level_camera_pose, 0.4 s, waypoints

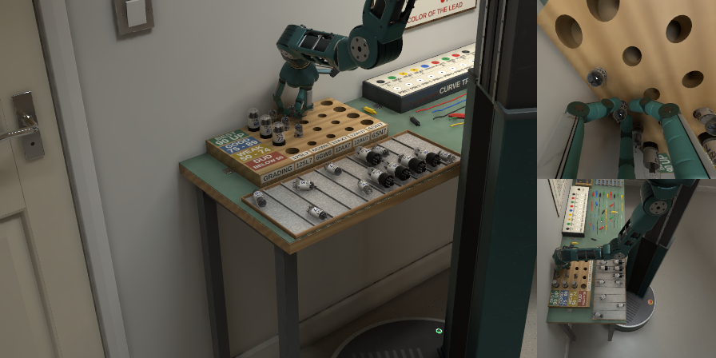R 32 805 1763, -13 98 14, -41 8 -91, 17, tips 0 -18 151, 11 7 150, -17 10 152. Base. Camera 859, -2 49 87, 100 4 0
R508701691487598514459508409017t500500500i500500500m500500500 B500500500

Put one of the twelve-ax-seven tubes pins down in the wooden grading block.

R508702691487598514459508409014t500503499i502501501m502496499
